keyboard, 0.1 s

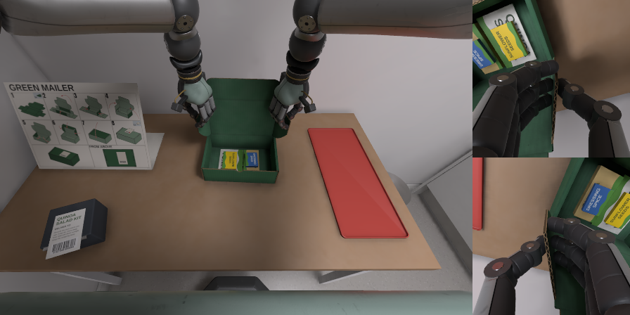R 151 418 473, -2 100 5, -91 1 -40, 0, tips 0 -10 145, 23 4 146, 0 5 147, -23 7 146. L -113 415 474, 2 100 6, -90 -1 44, 0, tips 0 12 144, 23 -1 145, 0 -3 146, -23 -3 146. Base. Head 0 52. Camera 1407, 0 79 61, 100 0 0

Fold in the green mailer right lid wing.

R> a5 s1 e4 L> d4 s1 q4 thumb 0 1 1 ring 0 -1 1
